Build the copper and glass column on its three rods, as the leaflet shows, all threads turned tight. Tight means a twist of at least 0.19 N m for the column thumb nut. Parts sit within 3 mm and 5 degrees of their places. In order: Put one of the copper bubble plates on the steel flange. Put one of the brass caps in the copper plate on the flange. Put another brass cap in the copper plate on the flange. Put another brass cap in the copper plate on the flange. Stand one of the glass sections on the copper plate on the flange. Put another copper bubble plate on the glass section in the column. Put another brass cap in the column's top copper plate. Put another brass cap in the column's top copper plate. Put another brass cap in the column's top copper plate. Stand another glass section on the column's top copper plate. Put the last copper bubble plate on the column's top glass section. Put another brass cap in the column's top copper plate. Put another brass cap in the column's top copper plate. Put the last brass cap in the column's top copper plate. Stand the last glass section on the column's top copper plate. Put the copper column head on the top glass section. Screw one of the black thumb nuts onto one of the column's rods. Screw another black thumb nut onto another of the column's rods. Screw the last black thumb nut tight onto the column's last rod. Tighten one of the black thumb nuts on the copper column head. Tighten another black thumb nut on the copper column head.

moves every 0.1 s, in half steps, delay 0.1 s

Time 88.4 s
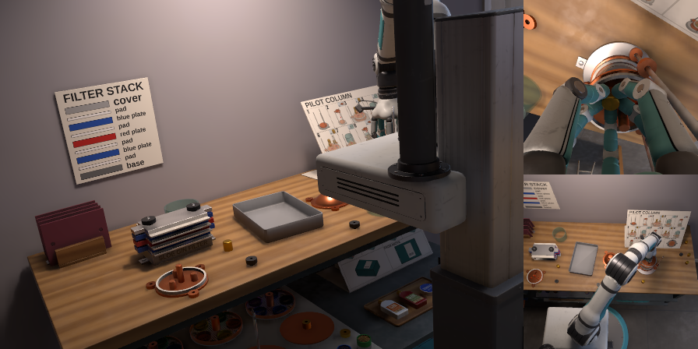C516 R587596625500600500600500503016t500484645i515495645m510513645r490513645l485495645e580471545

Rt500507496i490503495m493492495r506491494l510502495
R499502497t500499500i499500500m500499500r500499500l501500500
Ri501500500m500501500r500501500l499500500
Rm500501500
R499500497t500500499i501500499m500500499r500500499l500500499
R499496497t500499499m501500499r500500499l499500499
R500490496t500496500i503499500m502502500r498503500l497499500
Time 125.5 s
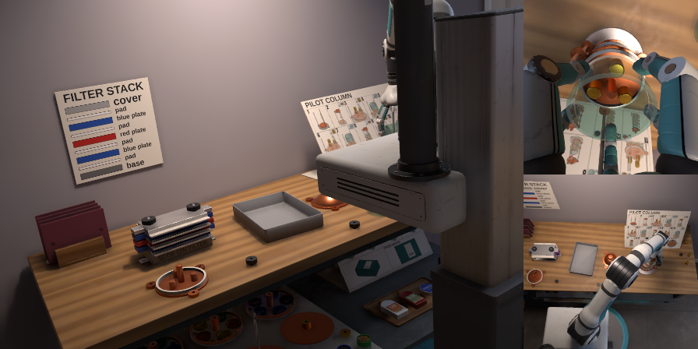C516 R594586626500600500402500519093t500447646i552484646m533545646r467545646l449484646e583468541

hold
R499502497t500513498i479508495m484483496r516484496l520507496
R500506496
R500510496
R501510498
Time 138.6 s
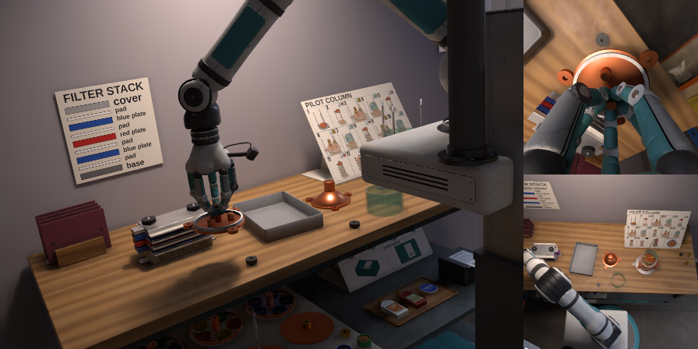C516 R464589511500600500409500459007t500489646i511497647m507510646r493509646l489497647e544462500

B496432500
Rt500527480i462511464r522470466 B496432500
B496434500
B496437500
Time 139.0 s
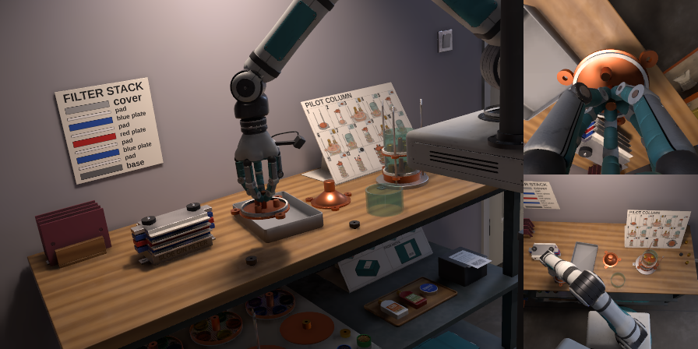C516 R490589525500600500409500460007t500489646i511497647m507510646r493509646l489497647e569462514

B496442499
B496448499
B497456500
B498465500
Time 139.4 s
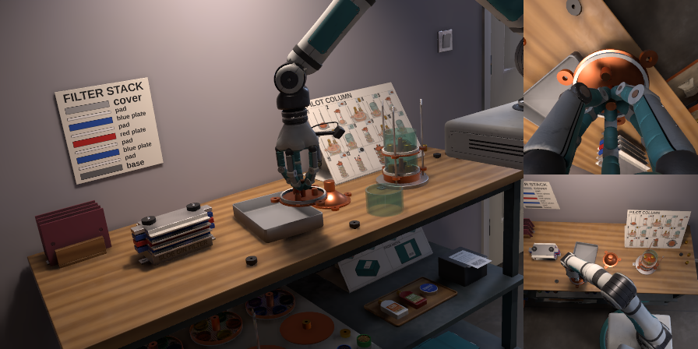C516 R513589537500600500408500460007t500489646i511497647m507510646r493509646l489497647e592462526

B499474500
B499483500
hold
hold
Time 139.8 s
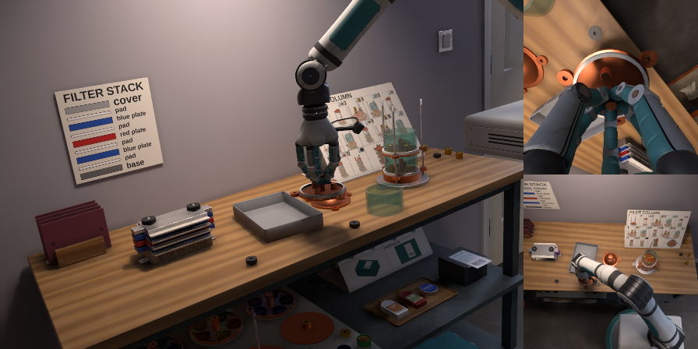C516 R524589542500600500409500460007t500489646i511497647m507510646r493509646l489497647e602463531

hold
hold
hold
hold
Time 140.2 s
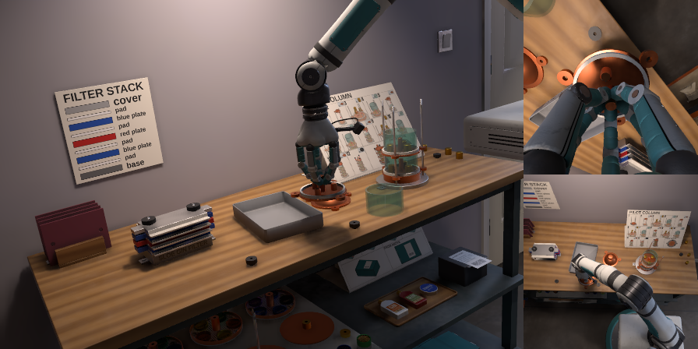C516 R524589542501600500409500460007t500489646i511497647m507510646r493509646l489497647e603462531

hold
hold
R518480516500506500500
R534464536500512500500
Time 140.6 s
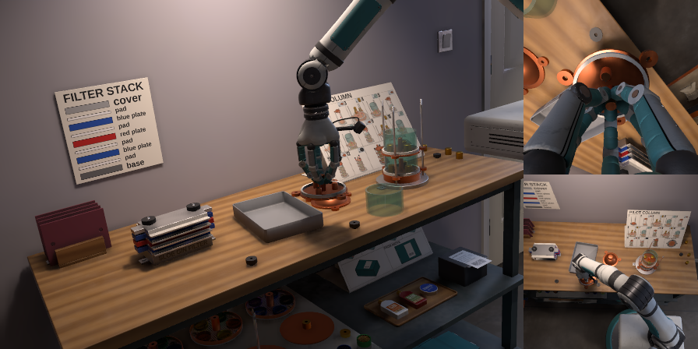C516 R524589542500600500409500460007t500489646i511497647m507510646r493509646l489497647e603462531

R553444558500520500500
R565434573500526500500
R573426583500530500500
R574426584500530500500
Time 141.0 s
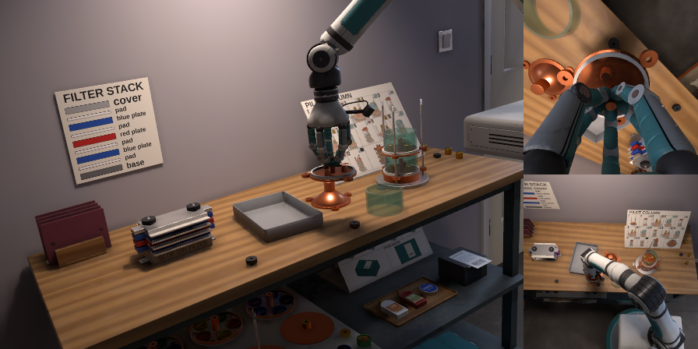C516 R534579554500600499404500473007t500489646i511497647m507510646r493509646l489497647e613455535

R574424584501530498500
R574424584501530498500
R573424586501530498500
R573424586501530498500
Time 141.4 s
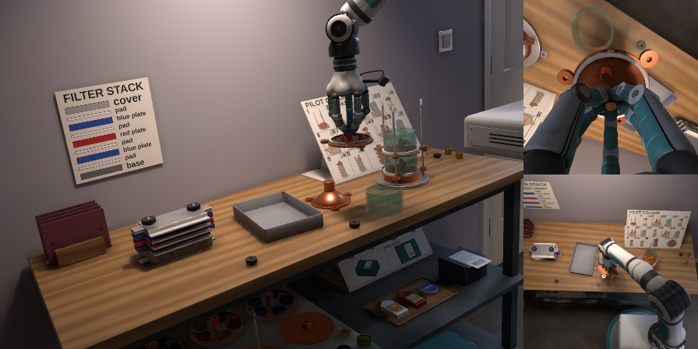C516 R549564572500600499400500495007t500489646i511497647m507510646r493509646l489497647e629448537

R575426587501530498500
R577428588500532500500
R578436589500532500500
R581446593501532498500
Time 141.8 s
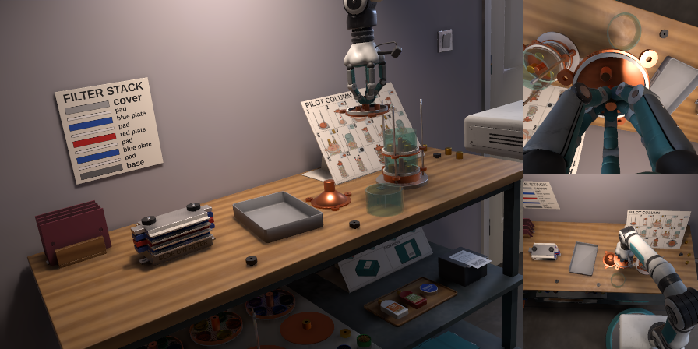C516 R565549591500600499402500518007t500489646i511497647m507510646r493509646l489497647e641444537

R583460597501534498500
R585472600501536498500
R583484597501534498500
R577494588501530498500
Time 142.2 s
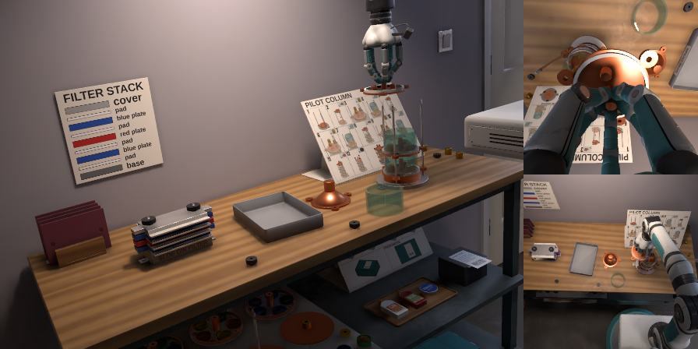C516 R582541611500600499409500542007t500489646i511497647m507510646r493509646l489497646e646444540

R554508561503522499500
R530518534503512499500
R514514511
R506502502500502500500
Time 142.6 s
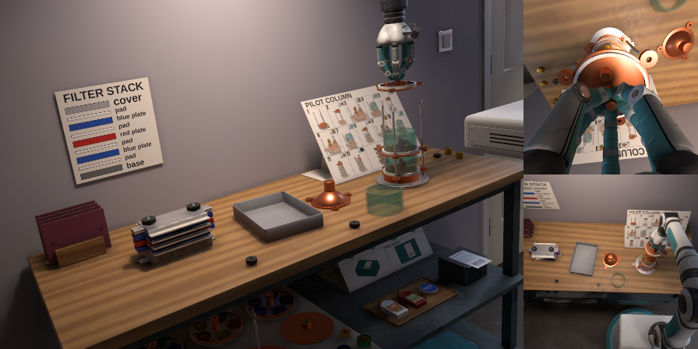C516 R594543625500600499417500556007t500489646i511497647m507510646r493509646l489497646e646445545

R501496498
Rt501526481i462511465m478468465r522469465l538511465
hold
hold
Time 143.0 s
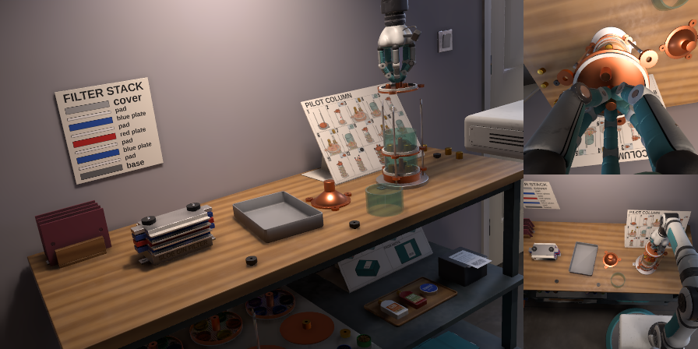C516 R594544626500600499418501557007t500489646i511497647m507509646r493509646l489497647e646445546

R504514498502502501500
R502530497502506501500
R502532497
R503522499
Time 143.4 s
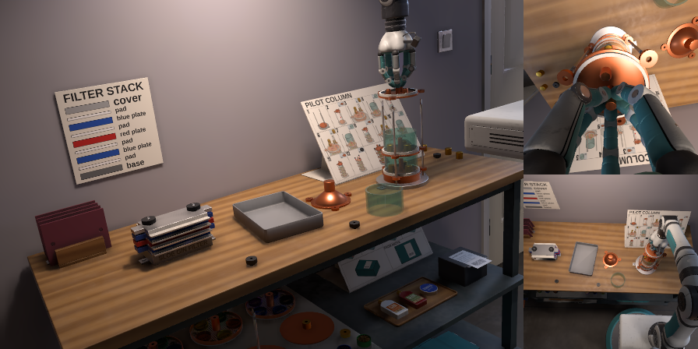C516 R594549625500600500419500559007t500489646i511497647m507509646r493509646l489497647e645445547

R504514498
R504508498
R503510499
R503510499
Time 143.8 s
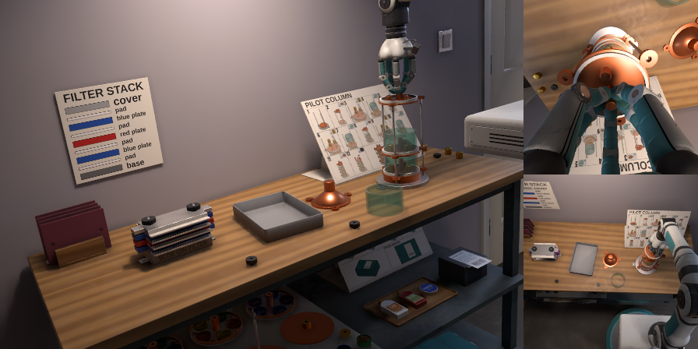C516 R594553625500600500419500559007t500489646i511497647m507509646r493509646l489497647e644446548

R503506499
hold
hold
hold
R504516498
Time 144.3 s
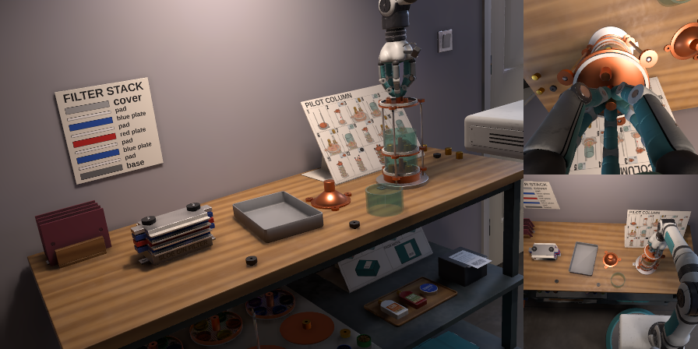C516 R594555625500600500419500559007t500489646i511497647m507509646r493509646l489497647e644446549

R503540499
R503560499
R503564499t501527480
R504558498t501527480
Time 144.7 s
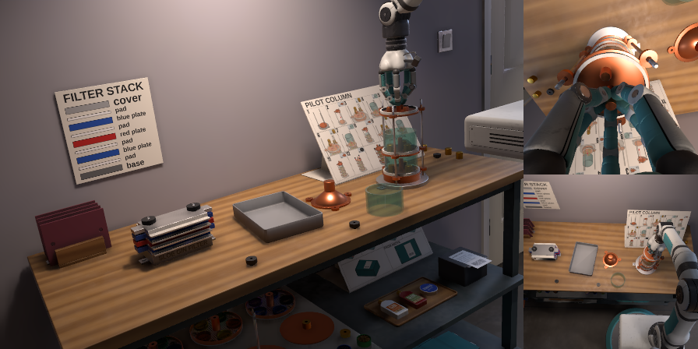C516 R594564625500600500419500559007t500489646i511497647m507509646r493509646l489497647e641448552

R503544499t501527480
R503530499t501526480
R504516498t501526480
R504504498t501526480
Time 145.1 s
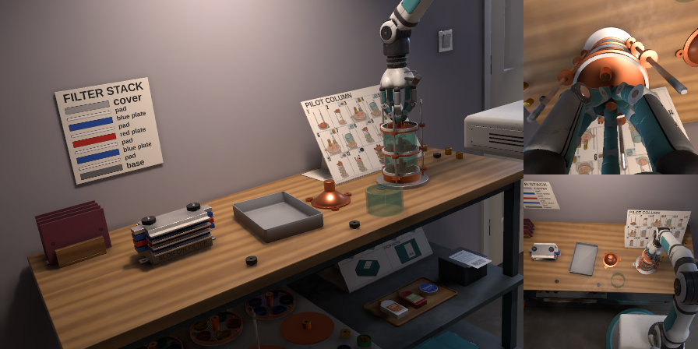C516 R594575625500600500419500559007t500489646i511497647m507509646r493509646l489497647e638451557

Rt501526480
R503498499t501526480
Rt501526481
R503500499t501521487i469509476m482474476r517475476l531509476
Rt500507496i488503493m493490493r507490493l512503493
Rt500499500i500501500m500501500r500501500l500501500
Ri501500500l499500500
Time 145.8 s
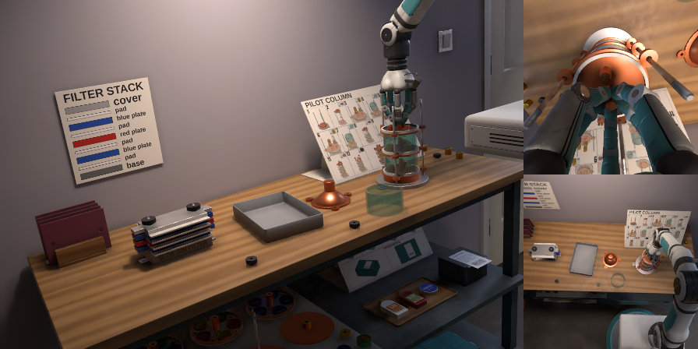C516 R594576625500600500419500559009t500487647i512496647m508510647r492510646l488496647e638451558

R503500499t500500499m500500499r500500499
Rt500500499i500500499m500500499r500500499l500500499
R501496498t500498499i502499499m501502499r499502499l498499499
R502492497t500493500i507497499m504505500r496505500l493497499
R504484498t500488500i511496499m506508500r493509500l488496499
R503466499t500491501i508497500r495507501l491497500
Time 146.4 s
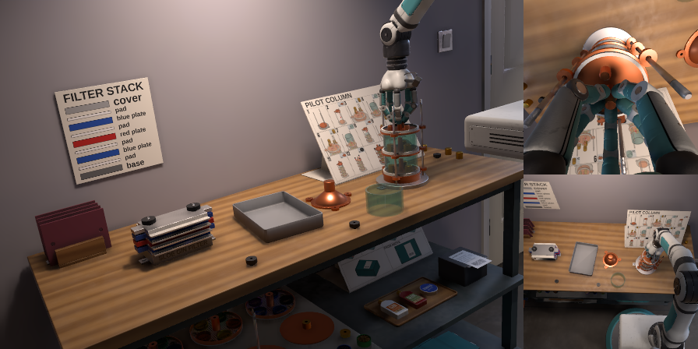C516 R594575625500600500419500559016t500484646i515495647m509513646r491513645l485495646e638451557

R503444499t500496501
R506416502m501502501l499500501
R513404509
R538436537500504500500
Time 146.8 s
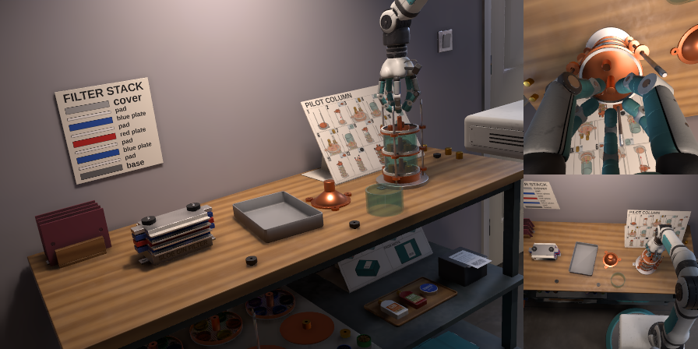C516 R594564625500600500419500559032t500475647i523492646m514519646r486519646l476492646e642448552

R563486565498506499500
R577528581498506499500
R581550581500506500500
R580558578500508500500
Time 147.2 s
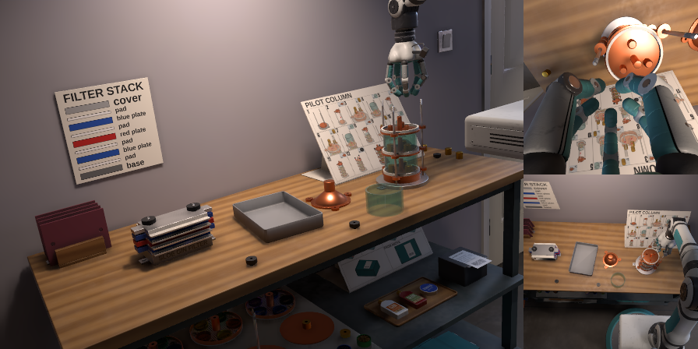C516 R605558637500600499421500562033t500475647i523492646m514520647r486520646l477493647e644449556

R580558578503508499500
R579558577503506499500
R579558577503506499500
R579558577501508498500
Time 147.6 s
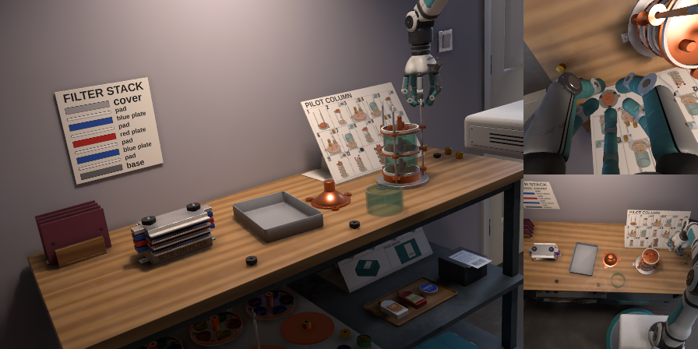C516 R622571655500600500425500566033t500475647i523492646m514520647r486520646l477493647e646456571

R578558579501508498500
R578558579502506501500
R577556576502506501500
R573554571503506499500
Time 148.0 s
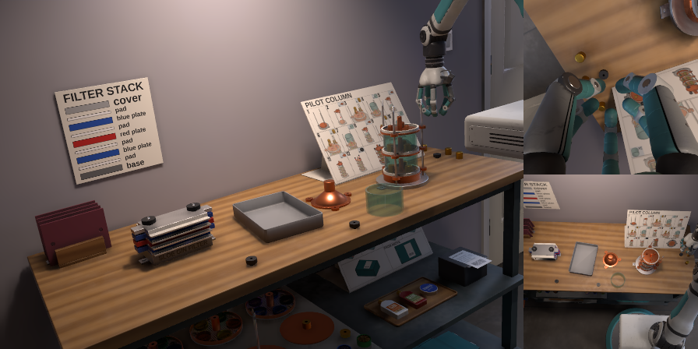C516 R639584672500600499428500570033t500475647i523492646m514520647r486520646l477493647e651468586

R564552563501506498500
R542546542
R520538520
R506520506503500499500
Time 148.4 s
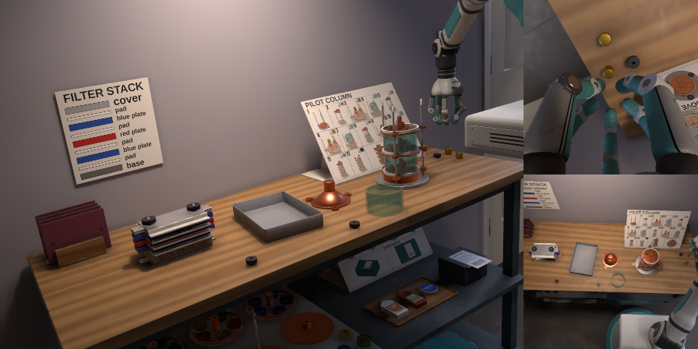C516 R652596685500600499431501572033t500475647i523492646m514520647r486520646l477493647e656481598

hold
hold
hold
hold
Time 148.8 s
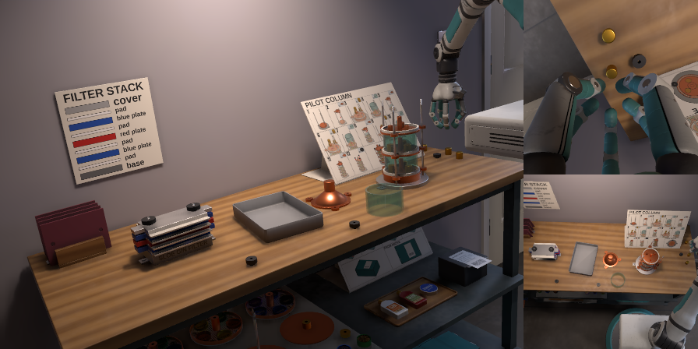C516 R653598686500600500431500572033t500475647i523492646m514520647r486520646l477493647e657483599

hold
R498498496
hold
hold
R499496497
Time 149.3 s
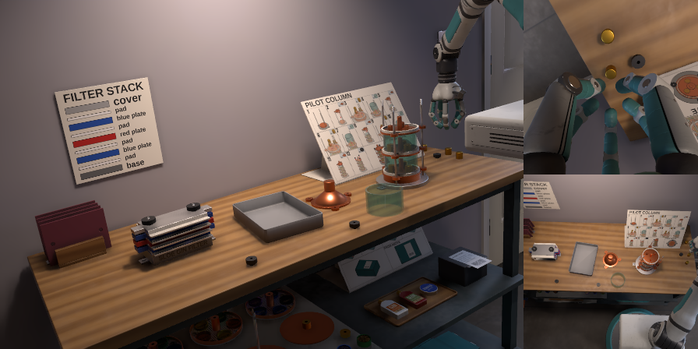C516 R652598686500600500431500572033t500475647i523492646m514520647r486520646l477493647e657483599

hold
hold
R501518498
R501540498
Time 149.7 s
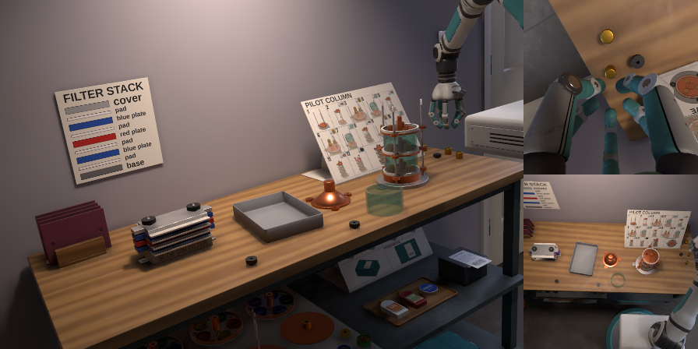C516 R652598686500600500431500572033t500475647i523492646m514520647r486520646l477493647e656483599

R501558498
R499564497
R499564497
R498556499
